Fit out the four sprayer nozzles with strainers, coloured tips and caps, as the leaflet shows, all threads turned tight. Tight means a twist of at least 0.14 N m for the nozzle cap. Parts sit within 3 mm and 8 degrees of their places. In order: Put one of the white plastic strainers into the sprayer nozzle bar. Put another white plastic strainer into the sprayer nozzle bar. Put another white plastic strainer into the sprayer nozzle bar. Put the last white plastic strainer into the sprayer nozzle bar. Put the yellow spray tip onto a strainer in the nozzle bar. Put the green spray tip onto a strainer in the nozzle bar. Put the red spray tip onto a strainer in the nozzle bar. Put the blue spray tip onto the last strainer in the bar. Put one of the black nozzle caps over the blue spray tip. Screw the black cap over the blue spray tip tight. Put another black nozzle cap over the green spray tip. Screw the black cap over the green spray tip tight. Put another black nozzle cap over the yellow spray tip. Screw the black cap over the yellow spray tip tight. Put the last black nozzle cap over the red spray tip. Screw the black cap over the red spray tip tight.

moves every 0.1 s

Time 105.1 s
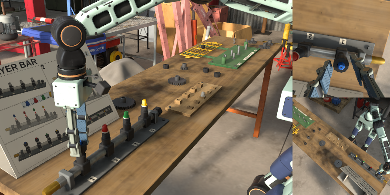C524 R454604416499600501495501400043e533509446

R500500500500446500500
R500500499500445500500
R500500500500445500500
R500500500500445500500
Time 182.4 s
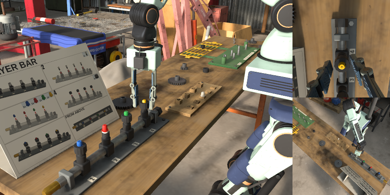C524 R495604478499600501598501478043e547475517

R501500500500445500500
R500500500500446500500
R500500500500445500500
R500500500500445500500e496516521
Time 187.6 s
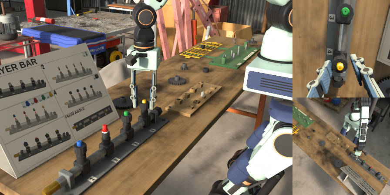C524 R495604479500600501401500515043e552468487

R501500500500455500500
R501500500500448500500
R500500500500446500500
R500501500500446500500
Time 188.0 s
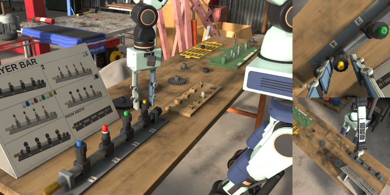C524 R495604479499600501419500441043e551468494

R500500499500445500500
R501500499500446499500
R500500500500445500500
R500500500500445500500e496506522
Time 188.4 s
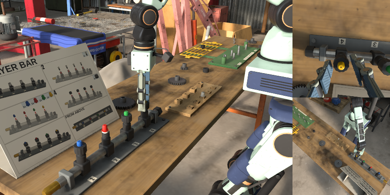C524 R495604479499600501489501401043e550470502

R500500500500445500500
R500500500500445500500
R500500500500445500500
R501500500500446500500
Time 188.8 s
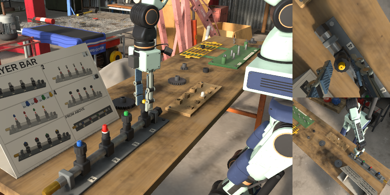C524 R495604479499600501567501426043e548472511

R500500500500445500500
R500500500500446500500
R500501500500445500500
R500500500500445500500
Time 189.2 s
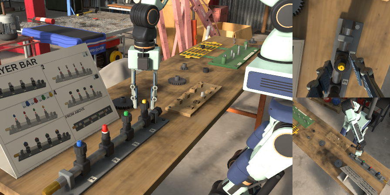C524 R495604479499600501600501499043e547476519

R500500500500446500500e496514522
R500500500500445500500
R500500500500445500500
R500500500500446500500
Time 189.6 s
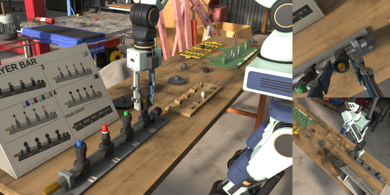C524 R495604479499600501568500573043e546482528

R500500499500445500500
R500500500500444500500
R500500500500445500500
R500501500500447500500e497517516
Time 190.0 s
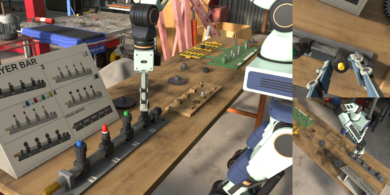C524 R495604479499600501492499600043e544488534

R500501500500453500500
R500500500499461500500
R500500500500477500500
hold
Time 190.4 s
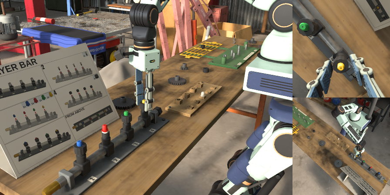C524 R495604479500600501447499585043e544493539

hold
hold
R500500500499500500476
hold
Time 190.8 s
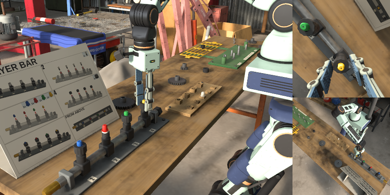C524 R495604479500600500447499585038e544493539

hold
hold
R500500500
hold
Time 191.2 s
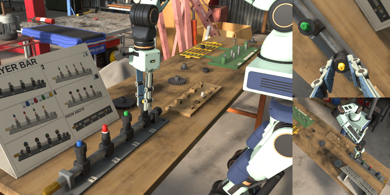C524 R495604478500600500447500585030e544493539

R500500500501503500500
R500500500501516500500
R500500500500531500500
R500500500500543500500e501489490
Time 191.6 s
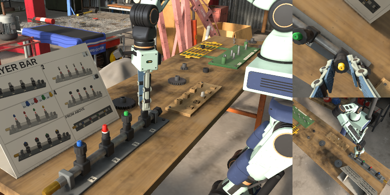C524 R495604479499600500477500597030e544491537

R500500500501552499500
R500500500501554499500
R500500500501555500500
R500500500501555500500e503487484
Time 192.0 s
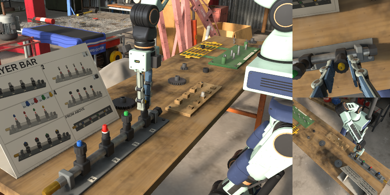C524 R495604479499600500555500583030e545484531

R500500500500555499500
R500500500500555499500
R499500499500556499500
R499500499501555499500
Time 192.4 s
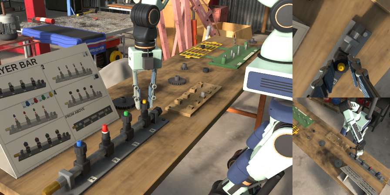C524 R495604479499600500599501514030e547479524

R499500499500556499500
R499500499500554499500e502492483
R499500500500555499500
R498500500500554499500
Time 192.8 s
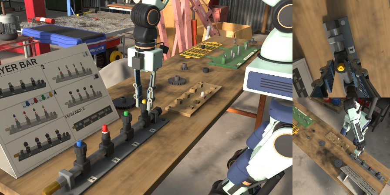C524 R496604479499600501577501437030e548474515

R498500500500555499500
R498500500500555500500
R498500500500554500500
R498500500500555500500
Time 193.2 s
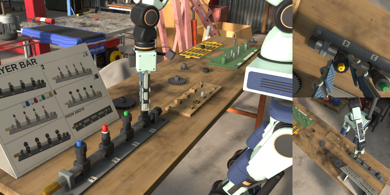C524 R496604478500600501505501400030e549471506

R498500501500555500500e502496484
R498500501500555500500
R498500501500554501500
R498500501500555501500
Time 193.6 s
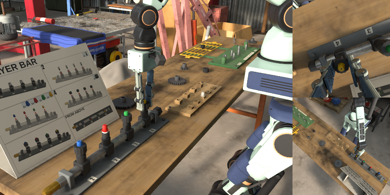C524 R496605478500600501429501430030e550469498

R498500502501554501500
R498500502501555501500
R498500502501555501500
R498500502501548500500e502499486
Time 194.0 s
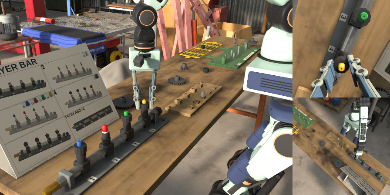C524 R496605478500600500400500503030e551468489

R498500502501539500513
R498500502501523500500
hold
hold
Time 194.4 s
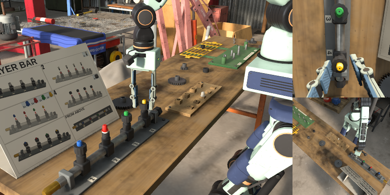C524 R495604479500600500405500531043e552468487

R501501500500497500500
R501501500500484500500
R501500500500468500500
R500500500500455500500
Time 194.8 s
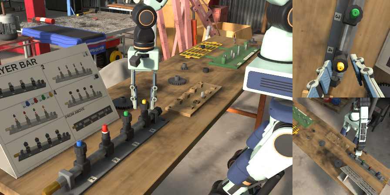C524 R495605478500600501400500498043e551468489

R500500500500448500500
R500500500500445500500
R501500500500446500500
R501500500500446500500
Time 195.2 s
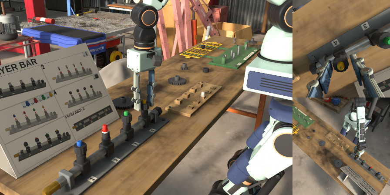C524 R495605478499600501434500425043e550469496

R500500500500445499500
R500500500500446499500e495506522
R499500500500446500500
R500500500500445500500
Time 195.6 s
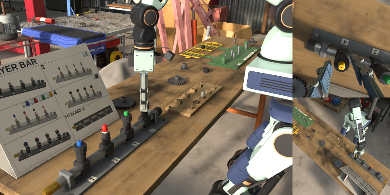C524 R495605479499600501512501401043e549471505

R501500499500445500500
R500500500500446500500
R500500500500445500500
R500500500499445500500
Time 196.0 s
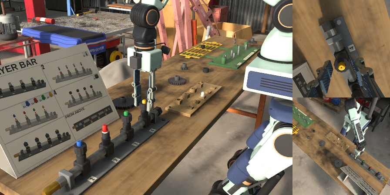C524 R495604478499600501581501442043e548473513

R500500500500446500500
R500501500500446500500e496513522
R500500499500446500500
R500500500500445500500
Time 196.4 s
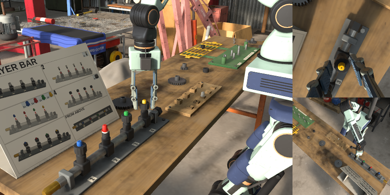C524 R495604479499600501598501521043e546478522

R500500500500445500500
R500501500500446500500
R500500500500445500500
R500500500500444500500
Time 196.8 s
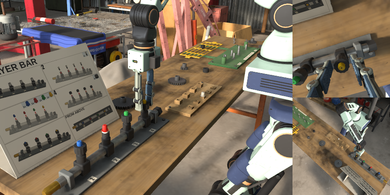C524 R495605478499600501551500586043e545484530

R500500500500446500500e496517518
R500500500500445500500
R500500500500447500500
R501500500500453500500
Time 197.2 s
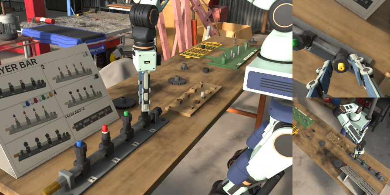C524 R495604478500600501472499596043e544491537

R500500500500460500500
R500501500499478500500
R500501500500492500500
R500500500500499500500
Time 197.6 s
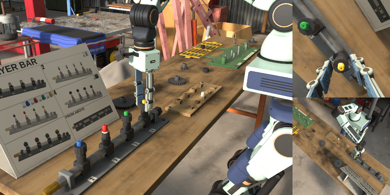C524 R495605479500600501446499584043e543493539

hold
R500500500500501500476
hold
hold
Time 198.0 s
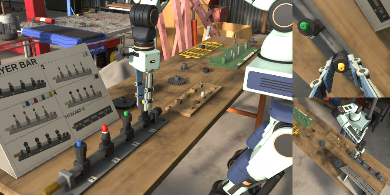C524 R495605478500600501447499585032e543493539

hold
hold
hold
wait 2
R500500500500516500500
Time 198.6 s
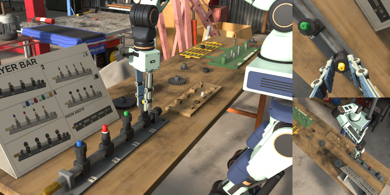C524 R495605478500600501447499585031e543493539

R500500500500533500500e501493495
R500500500500545500500
R500500500500551500500
R500500500500554500500
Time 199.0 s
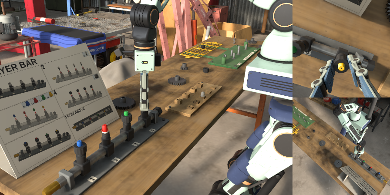C524 R495605479499600501507499600031e544488535

R500500500500555500500
R500500500500555500500e503488486
R500500500500555500500
R500500500500555500500
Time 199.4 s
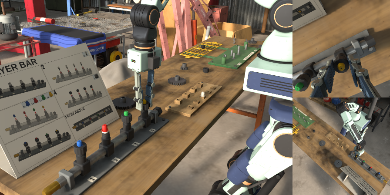C524 R495605479499600501578500563031e545482528

R499500499500556500500
R499500499500556500500
R499500499500555500500
R499500500500554500500
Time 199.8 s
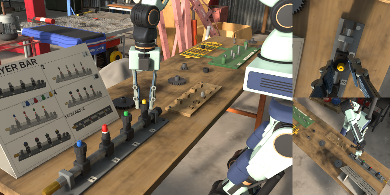C524 R496605479499600501599501484031e547476519

R499500500500554500500
R498500500500547500500e502494486
R498500500500539500500
R498500500500522500500
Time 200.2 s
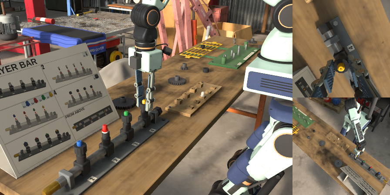C524 R496605479499600501564501423031e548473512

R498500500500507500500
R498500500500501500500
hold
R498500500500502500500
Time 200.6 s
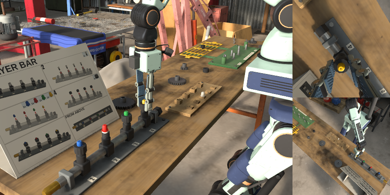C524 R496605478499600501558501419031e548473511

R498500500500515500500
R498500500500530500500
R498500500500543500500
R498500500500551500500
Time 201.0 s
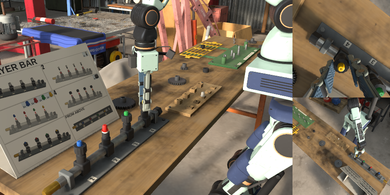C524 R496605478500600501520501402031e549471507

R498500501500554500500
R498500501500555501500
R498500501500555501500e503496484
R500500501501554500500
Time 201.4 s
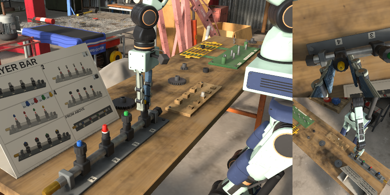C524 R495605479499600500451500413030e550469500

R499500500501550499500
R499500500500541500500
R499500499501523500500
hold
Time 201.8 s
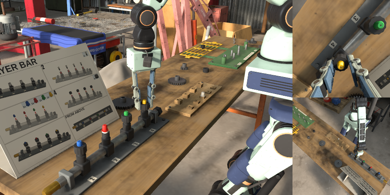C524 R495605479500600501408501460031e551469493

hold
R499500498499500500517
hold
hold
